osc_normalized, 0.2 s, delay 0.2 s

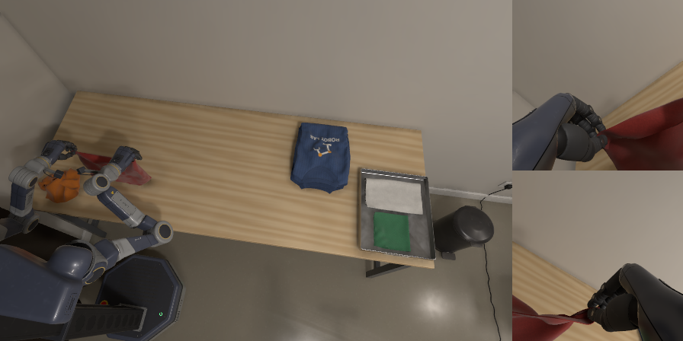R 538 -156 334, 41 -6 -91, 90 -13 42, 0, tips 14 39 125, 21 51 126, 3 48 126, -13 47 121, -28 49 109. L 528 110 329, 41 -2 -91, -91 3 -41, 0, tips 16 -43 124, 21 -58 124, 4 -51 126, -13 -50 122, -28 -51 109. Base. Camera 34 -773 1460, 42 7 -91, 15 -99 -1

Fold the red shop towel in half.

[0.000, 0.000, 0.000, 0.000, 0.000, 0.000, 0.99, 0.000, 0.000, 0.000, 0.000, 0.000, 0.000, 0.000, 0.000, 0.000, 0.000, 0.000, 0.000, 0.000, 0.000, 0.000, 0.002, -0.003, 0.003, 0.011, -0.005, 0.002, 1.00, 0.000, 0.000, 0.000, 0.000, 0.000, 0.000, 0.000, 0.000, 0.000, 0.000, 0.000, 0.000, 0.000, 0.000, 0.000, 0.000, 0.000, 0.000]
